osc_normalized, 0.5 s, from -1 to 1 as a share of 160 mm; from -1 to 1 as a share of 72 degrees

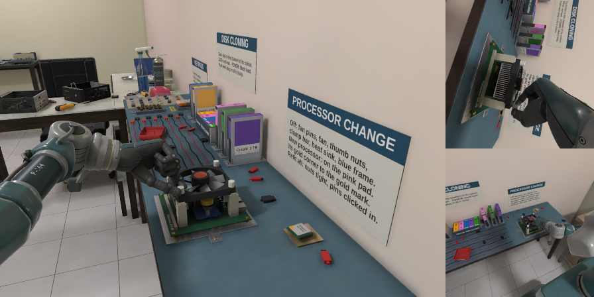R 500 -198 105, 64 -56 -53, 68 73 6, 1, tips 18 34 124, 17 56 125, 6 45 63, -10 42 56, -22 41 51. Base. Camera 371 -773 429, 34 86 -38, 93 -37 -1

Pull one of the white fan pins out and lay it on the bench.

[-0.010, 0.003, 0.021, 0.000, 0.000, 0.000, 1.00, -0.006, -0.037, 0.025, -0.008, 0.031, 0.023, 0.000, 0.000, 0.000, 0.000, 0.000, 0.000, -0.003, 0.008, -0.004, 0.000, 0.000, 0.000]
